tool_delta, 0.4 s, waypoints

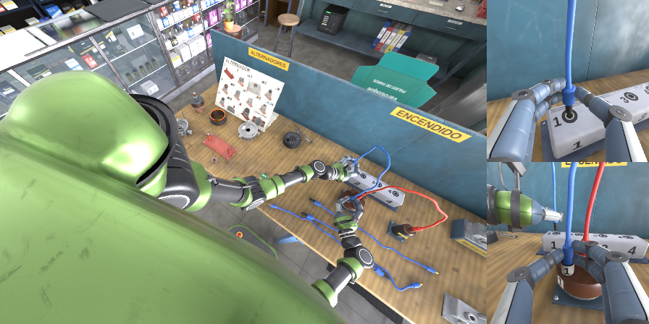R 497 740 207, 50 1 87, 86 -11 -50, 9, tips 0 -13 145, 12 14 146, -12 12 146. L 546 705 385, 83 16 54, 53 9 -84, 11, tips 0 17 144, 12 -10 146, -12 -13 148. Base. Camera 828, 0 88 48, 100 0 0

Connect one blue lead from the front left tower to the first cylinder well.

R499500501500499500491t500522489i500484494m500483493 L499500503500500500489t500479491i500516492m500520491 B500500500
